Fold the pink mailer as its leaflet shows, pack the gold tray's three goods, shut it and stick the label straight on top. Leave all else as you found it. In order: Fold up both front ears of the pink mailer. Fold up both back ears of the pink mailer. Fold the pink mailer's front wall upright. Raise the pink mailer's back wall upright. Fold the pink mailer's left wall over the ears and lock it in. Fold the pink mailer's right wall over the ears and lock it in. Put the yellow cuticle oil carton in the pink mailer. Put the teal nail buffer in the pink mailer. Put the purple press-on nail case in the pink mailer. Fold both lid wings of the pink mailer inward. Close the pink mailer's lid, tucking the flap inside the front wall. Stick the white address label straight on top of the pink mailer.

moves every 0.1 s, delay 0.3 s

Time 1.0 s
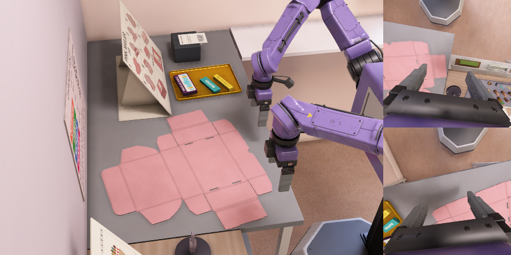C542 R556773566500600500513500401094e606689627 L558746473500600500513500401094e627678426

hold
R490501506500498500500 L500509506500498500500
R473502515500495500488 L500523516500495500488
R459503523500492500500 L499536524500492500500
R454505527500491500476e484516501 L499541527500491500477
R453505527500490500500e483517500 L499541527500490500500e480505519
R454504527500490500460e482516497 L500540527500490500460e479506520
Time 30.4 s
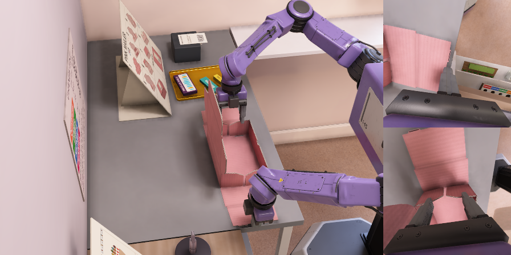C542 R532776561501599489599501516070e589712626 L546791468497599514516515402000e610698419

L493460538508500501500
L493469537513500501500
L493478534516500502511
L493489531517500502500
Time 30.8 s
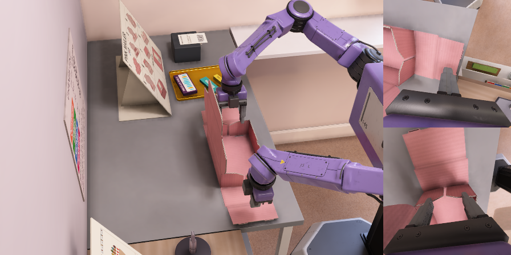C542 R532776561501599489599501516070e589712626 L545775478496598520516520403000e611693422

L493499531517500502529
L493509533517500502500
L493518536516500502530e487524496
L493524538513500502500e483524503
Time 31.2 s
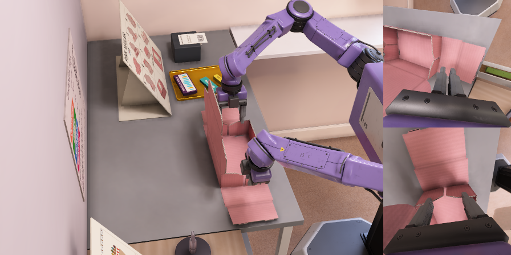C542 R532776561501599489599501516070e589712626 L543767490493592538515538409026e610696421

L492527538508500502517e481519512
L492523530498498503500e484501524
L492518521488497504490
L494514509481496505500
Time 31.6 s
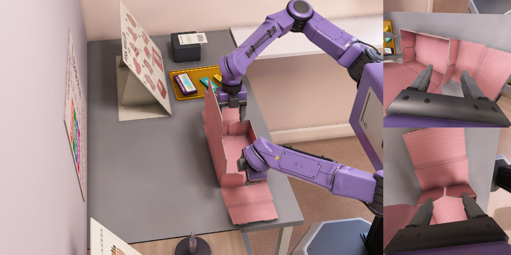C542 R532776561501599490599501516070e589712626 L540773504491584554514555417082e604704422

L494513502479496506484
L494515497480495508500
L493516496481495509493
L493517496481496509500
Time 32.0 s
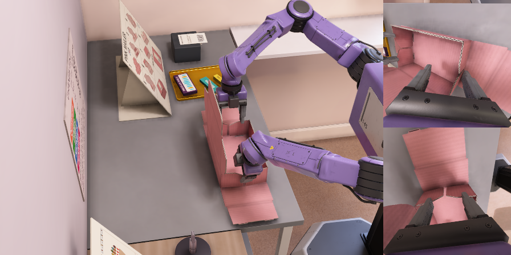C542 R532776561501599489599501516070e589712626 L538780510485590541514543411061e601696436

L493516496481498508493
L494515496480499506500e502493546
L495514496480499504493
L497510495486499503500
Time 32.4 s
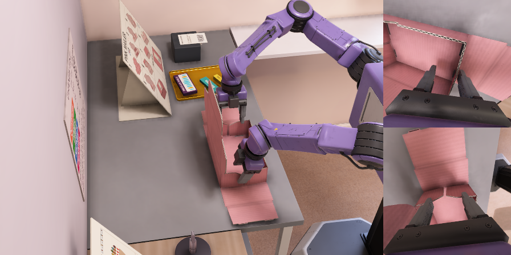C542 R532776561501599489599501516070e589712626 L536785509474595516516521404046e602688453

L498505494493500503479
L498501494497500506500
L497500495498500507500
L498501498499500506500e503497499
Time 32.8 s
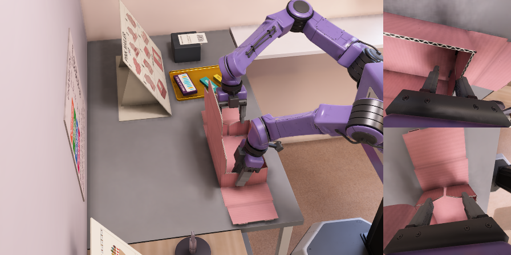C542 R532776561501599489599501516070e589712626 L535789507469595495517501401024e603687465

Le494505483
Le488511473
L497501499500500501482e490510479
L497501499499500505500e498502493
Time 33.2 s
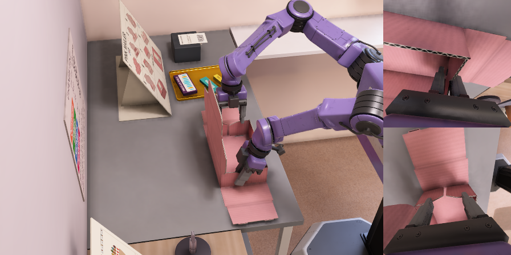C542 R532776561501599489599501516070e589712626 L535789506461592493516500401018e604686465

L496500499499500509500
L496500499498500511500
L496500498498500510500
hold
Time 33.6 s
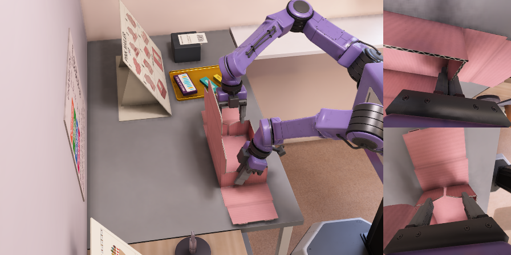C542 R532776561501599489599501516070e589712626 L535789505459591493517500401007e602688461

hold
hold
L498501499499501503523
hold
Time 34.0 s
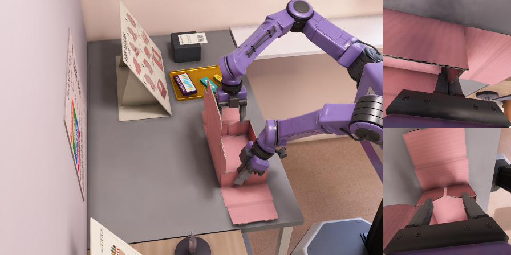C542 R532776561501599489599501516070e589712626 L534788505452587492517500401007e604686464

hold
L498501500500500502500
L499499500
L506483501501500496500
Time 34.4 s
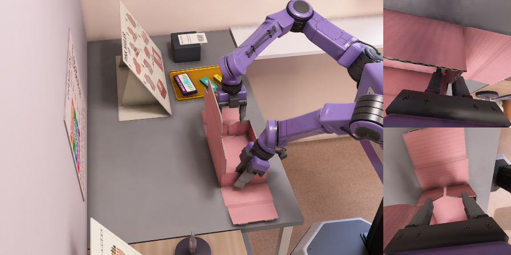C542 R532776561501599489599501516070e589712626 L534789505450586492516500401029e605685465

L514465502501500491500
L519455498502500487500e511488462
L519459492502500485500e509493459
L514476475502500483500e504502454
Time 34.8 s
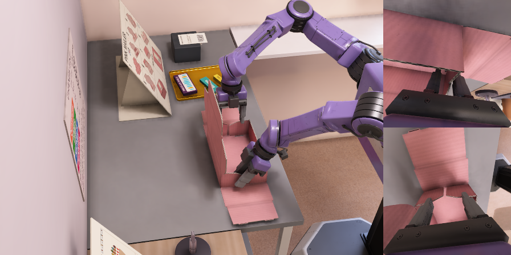C542 R532776561501599489599501516070e589712626 L536785505452587492516500401029e607682461

L509494457502500482489e501510451
L506509445503500482500e499516450
L505516442503500483489e500519453
L505522445502500485500e499521459
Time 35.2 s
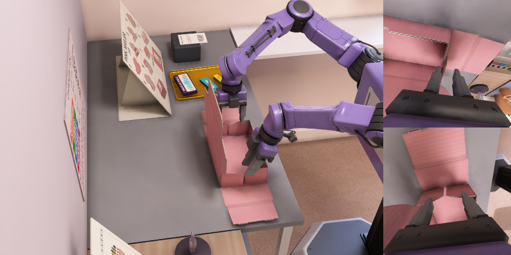C542 R532776561501599489599501516070e589712626 L543772500468595495516500401029e610682445

L504526448502500486495e499523465
L503530453502500488500e498523470
L502533460503499490500e497524475
L501534474504500494500e496523480
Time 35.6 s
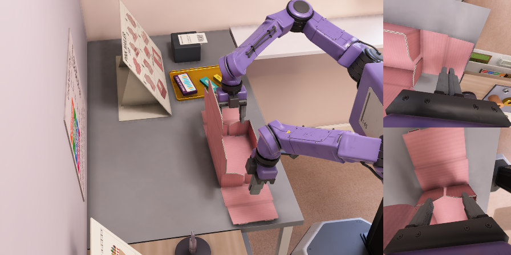C542 R532776561501599489599501516070e589712626 L546777479488599498516501401000e610689429

L499533489506500497500
L498523498
L498512500
hold
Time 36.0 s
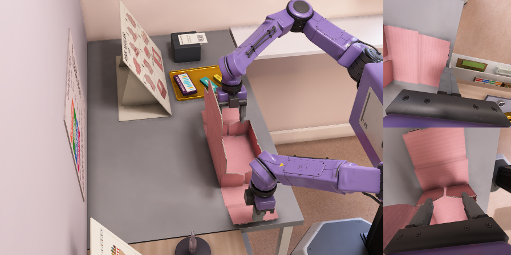C542 R532776561501599490599501516070e589712626 L547789466499600504516504401000e609698421

hold
hold
hold
L498501501501500500500
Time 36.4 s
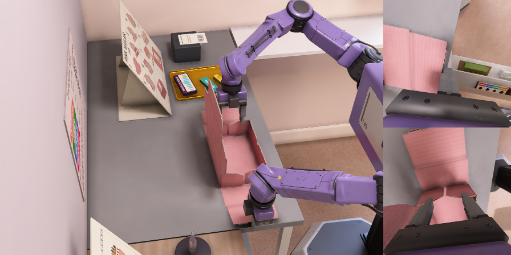C542 R532776561501599489599501516070e589712626 L547793465499600506517506402000e608699420

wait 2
L498499504505500501500
L497496508511500502500
L496490511517500502500
L496484514520500502500
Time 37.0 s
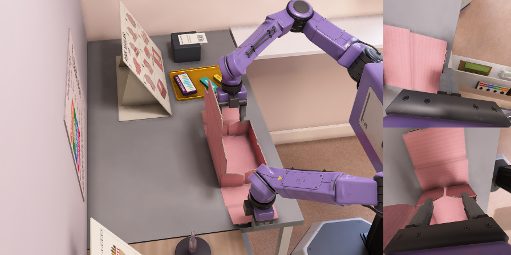C542 R532776561501599489599501516070e589712626 L547793466499600508517508402000e609700419

L495480521522500503500
L494477528522500503500
L493470534521500503500e507514486
R498511502 L493465535517500502500
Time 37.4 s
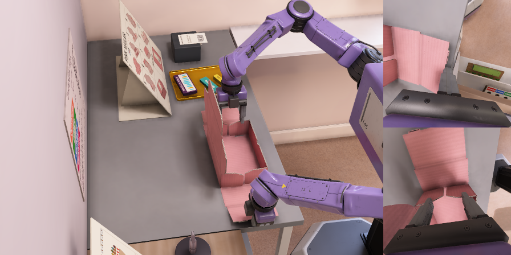C542 R532776561501599490599501516070e589712626 L546789468495596528516528405000e614704411

L495471523511500502500
hold
R499510501 L498497504502500500500
hold
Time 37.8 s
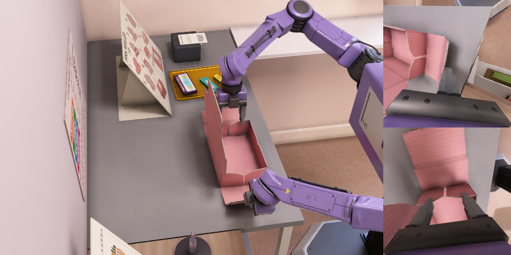C542 R532776561501599489599501516070e589712626 L544777479492586550514550415000e616707407

hold
hold
hold
L497492514
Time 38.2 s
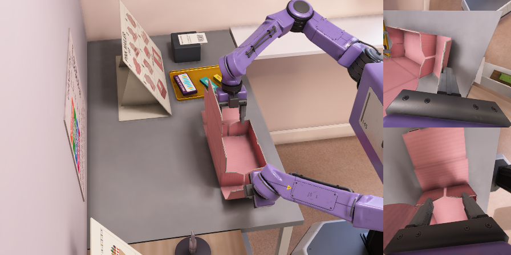C542 R532776561501599489599501516070e589712626 L544775480491585552514553416000e616707407

L495483527499500499510
L494482538
L493489541499500500539
L493502542502500500500e481499521
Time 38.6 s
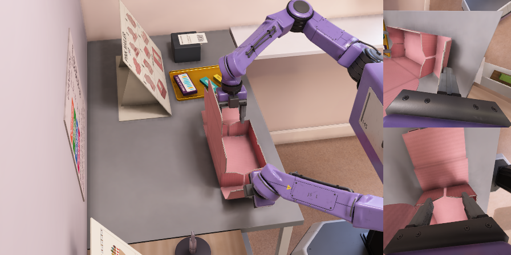C542 R532776561501599490599500516070e589712626 L544773483491585552514553416000e615705409

L492512541504500501533e480508518
L493522540505500501500
L493524538503500501516
L493522529495499502500
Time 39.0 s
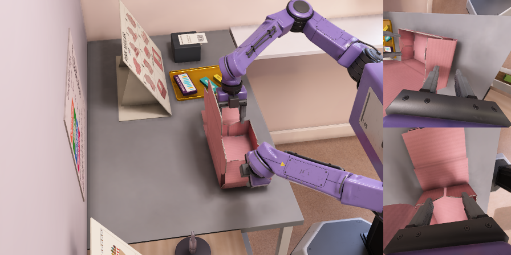C542 R532776561501599489599501516070e589711626 L542770497491585553514553417054e608703417

L492517520487497504490
L493514510481496505500
L494514503479496506483
L494515498480496507500
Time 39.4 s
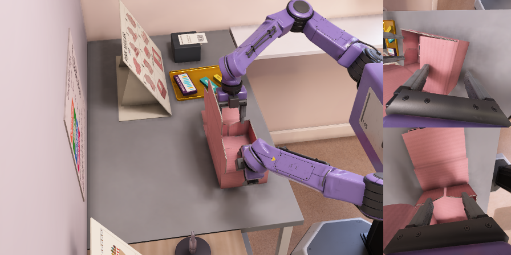C542 R532776561501599489599501516069e589712626 L539777509489584552514553417085e602702427

L492517496481496509493
L492518496481496509500e503481545
L493518496480497508492e502487547
L494517496479498506500
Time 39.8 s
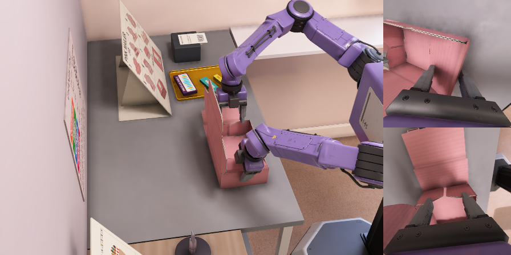C542 R532776561501599489599500515070e589712626 L538782510480594529515532407054e601692443

L494515496480499504494
L496510495486500503500
L497506495493500503490
L497504494497500505478
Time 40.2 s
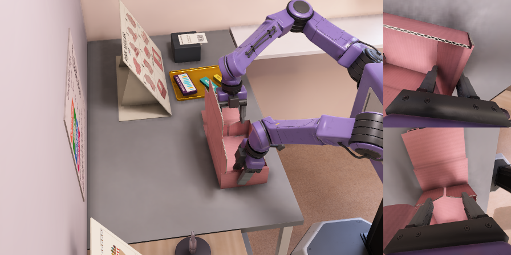C542 R532776561502599489599500515070e589712626 L536788508471595504516509402040e602688460

L496503496498500508490
L496503496496499511490
L495503496495498512490
L494502495495499512490e514490529
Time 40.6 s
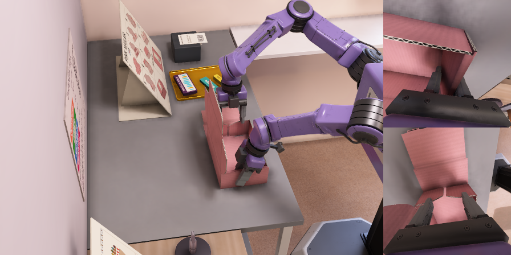C542 R532776561501599489599500515070e589712626 L536788506466594497516502401026e604686463

L494503496495499511490e513493529
L495503497495499508490e509497524
L496504498496498504491e506500518
L496504499496498502491
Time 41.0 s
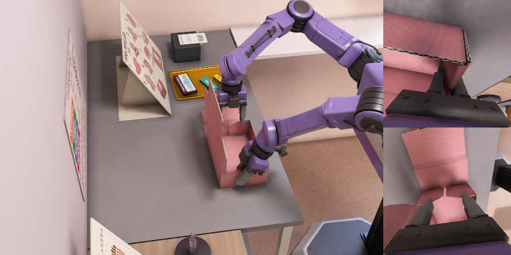C542 R532776561501599489599500515070e589711626 L535788506454588496515503401019e608682470

L496504499497499501492
L496504499497499501492
hold
hold
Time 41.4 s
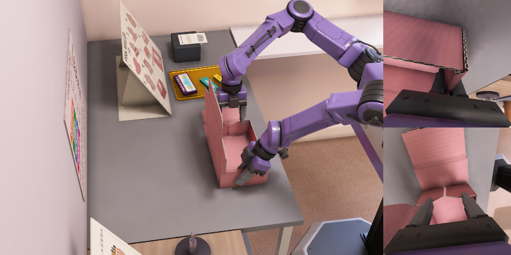C542 R532776561501599489599500515070e589712626 L535788505450586494516502401016e609682473

hold
hold
R498507501
R498504501
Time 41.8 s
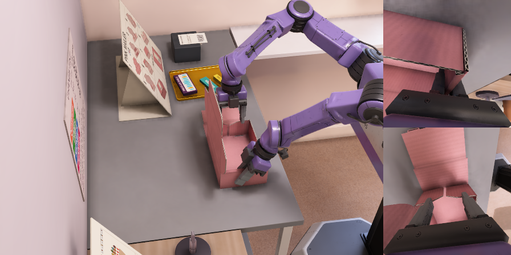C542 R532776561501599489599500515070e589712626 L535788505449586494516502401016e610681473

hold
hold
R498504500
hold
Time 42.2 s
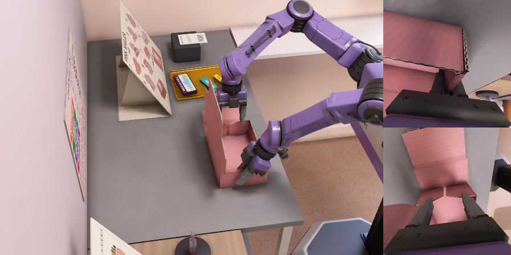C542 R532776561502599489599500515070e589711626 L535788505449586493516502401016e610681474

hold
R498503500501500496500 L496503500
R498502500501500493500 L496502501498500500510e496503499
R498502500501500493500 L496501501498500500508e496503498
Le497502500
hold
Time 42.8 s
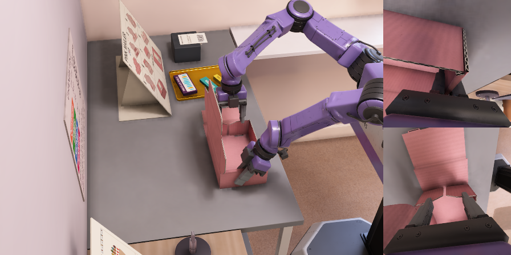C542 R532776561504599490599498515070e588711624 L534788505449586493516502401016e610682473

hold
hold
L499501499500500500490
L499501498500500500490
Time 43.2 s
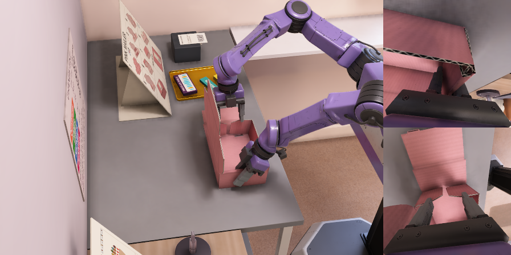C542 R532776561508599491599494515070e588711623 L534788505449586492516500401024e609682473

L499502498499500500491
L500501499499500500491
L500501499498500500492
R500504499 L500501499498500500492
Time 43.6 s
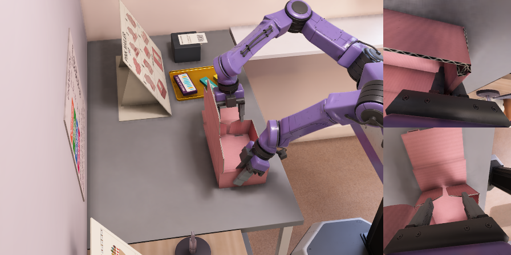C542 R531776561508599491599494515070e588711623 L534788505449586493516501401016e609682472

L499501499498500500493
hold
hold
hold
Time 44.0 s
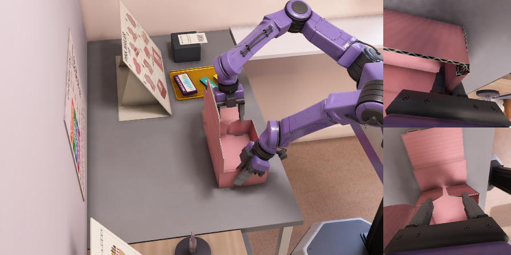C542 R531776561507599491599494515070e588710624 L534788505449586493516501401015e609682472

hold
R500506499500500503500 L498501499496500499500
R500508499499500506500 L497501499494501499500
R500508499499500505500
hold
R500509500
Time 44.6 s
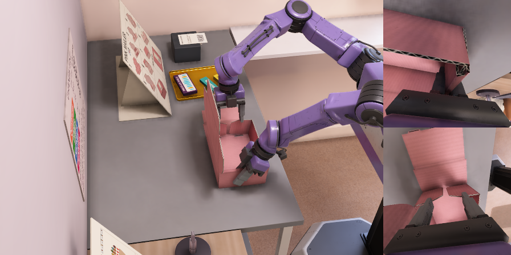C542 R531776561503599490599498515070e589711625 L534787505449586492515500401015e609682473

hold
hold
L497507499499500502500e496505501
L496514500500500503505e494507502
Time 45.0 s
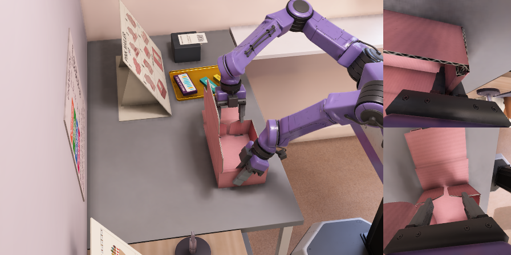C542 R531776561502599490599500515069e589711625 L533787505449586491515499401015e609682473

L496519500500500504500e491511503
L496525501e489514505
L497526501
hold
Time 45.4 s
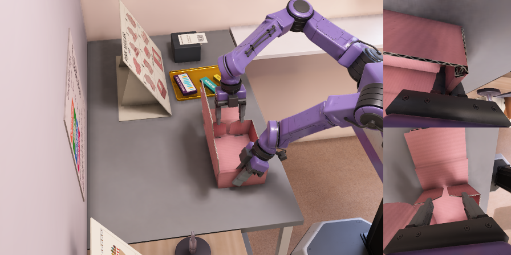C542 R532775561501599490599500515069e589711625 L533788504447584492514499401014e607683471

hold
hold
hold
hold
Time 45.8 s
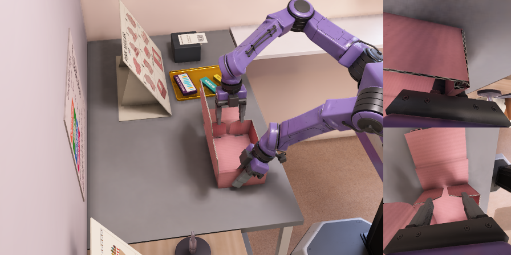C542 R532775561501599490599501515069e589711625 L533790504447584492514500401014e605685469

hold
hold
L497517500500500501510
L497516499500499501508
